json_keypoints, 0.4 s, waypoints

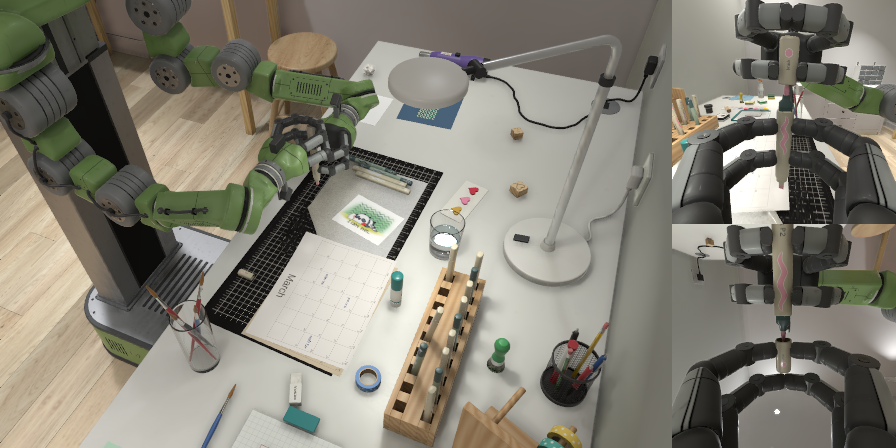R 550 19 274, 6 100 1, -100 6 -5, 9, tips 19 -12 130, 18 12 130, -18 6 130, -18 -6 130. L 552 1 188, 0 -100 0, -100 0 -1, 9, tips 19 13 129, 18 -12 129, -18 -13 129, -18 12 129. Base. Camera 987 -783 973, -30 61 -73, 91 41 -4
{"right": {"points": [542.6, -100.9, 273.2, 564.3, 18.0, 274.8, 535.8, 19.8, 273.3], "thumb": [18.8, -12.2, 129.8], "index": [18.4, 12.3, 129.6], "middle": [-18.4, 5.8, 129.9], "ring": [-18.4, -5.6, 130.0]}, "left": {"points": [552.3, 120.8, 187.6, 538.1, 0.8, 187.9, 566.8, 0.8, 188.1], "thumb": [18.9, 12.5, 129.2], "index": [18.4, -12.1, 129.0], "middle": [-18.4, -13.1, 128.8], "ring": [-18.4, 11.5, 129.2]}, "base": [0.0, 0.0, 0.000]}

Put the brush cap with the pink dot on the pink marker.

{"right": {"points": [544.0, -100.8, 254.3, 561.3, 18.3, 255.7, 541.4, 19.6, 254.7], "thumb": [18.6, 3.3, 119.9], "index": [18.4, -10.1, 115.2], "middle": [-18.4, -15.6, 113.3], "ring": [-18.4, 16.3, 113.4]}, "left": {"points": [552.7, 120.7, 187.3, 542.9, 0.7, 187.6, 562.9, 0.7, 187.8], "thumb": [18.1, -0.8, 120.9], "index": [18.4, 9.9, 114.9], "middle": [-18.4, 8.1, 115.4], "ring": [-18.4, -11.3, 114.3]}, "base": [0.0, 0.1, 0.000]}
